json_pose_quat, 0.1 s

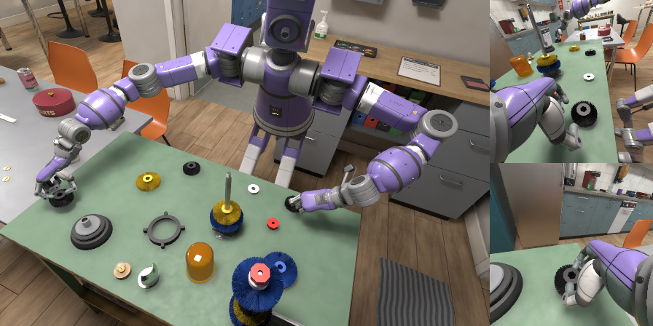R 661 -512 45, 24 30 -92, 78 -63 0, 17, tips 17 24 107, 18 68 108, 6 44 66, -10 41 58. L 338 221 51, -34 -20 -92, -50 86 0, 29, tips 16 -16 107, 16 -78 108, 6 -43 74, -10 -40 66. Base. Camera 948 197 776, -68 -23 -70, -39 92 8
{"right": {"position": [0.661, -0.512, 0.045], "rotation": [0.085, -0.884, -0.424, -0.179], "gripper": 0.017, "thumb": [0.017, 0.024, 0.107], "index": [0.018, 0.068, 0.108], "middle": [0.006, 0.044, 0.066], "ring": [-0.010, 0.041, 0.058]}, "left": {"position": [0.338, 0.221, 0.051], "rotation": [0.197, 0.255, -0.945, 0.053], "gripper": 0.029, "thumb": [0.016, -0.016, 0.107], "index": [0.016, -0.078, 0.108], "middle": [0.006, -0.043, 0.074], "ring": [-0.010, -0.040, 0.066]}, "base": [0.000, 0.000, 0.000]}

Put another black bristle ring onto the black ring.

{"right": {"position": [0.648, -0.474, 0.070], "rotation": [0.093, -0.873, -0.446, -0.175], "gripper": 0.003, "thumb": [0.017, 0.032, 0.104], "index": [0.019, 0.058, 0.104], "middle": [0.006, 0.044, 0.064], "ring": [-0.010, 0.042, 0.057]}, "left": {"position": [0.337, 0.221, 0.051], "gripper": 0.030, "thumb": [0.016, -0.015, 0.106], "index": [0.016, -0.077, 0.107], "middle": [0.006, -0.044, 0.074]}}
